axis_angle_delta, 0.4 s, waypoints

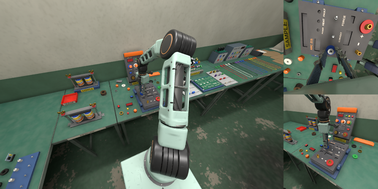R 561 -129 92, -1 1 -100, -93 -37 1, 34. Base. Camera -5 105 682, 64 -26 -72, -37 -93 0

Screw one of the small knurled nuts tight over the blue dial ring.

position: 0.0 0.1 0.0; rotation: 0.01 -0.01 1.00 50.2
